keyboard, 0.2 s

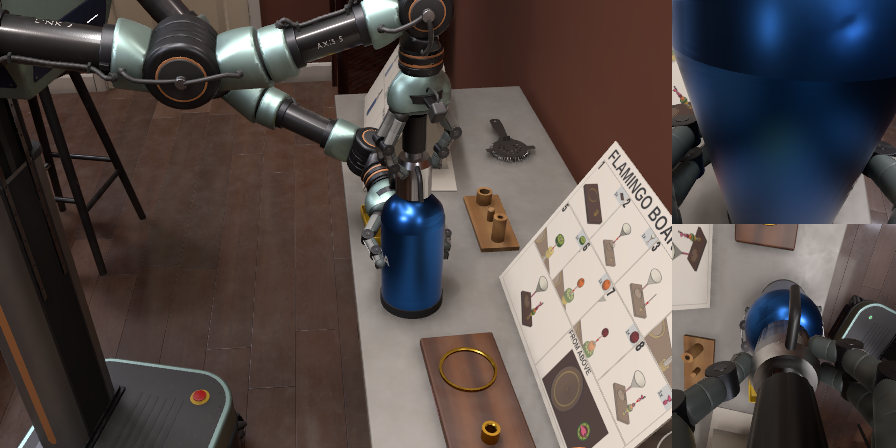R 102 547 894, 0 100 -1, -96 0 -29, 42, tips 0 -31 145, 12 25 145, -12 32 146. L 103 720 900, 26 26 -93, -96 0 -27, 92, tips 0 57 145, 12 -52 147, -12 -52 147. Base. Camera 815, -2 59 81, 100 3 0

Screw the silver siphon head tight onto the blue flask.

R> x15 thumb 0 -17 6 index 0 8 2 middle 0 15 4 L> x15
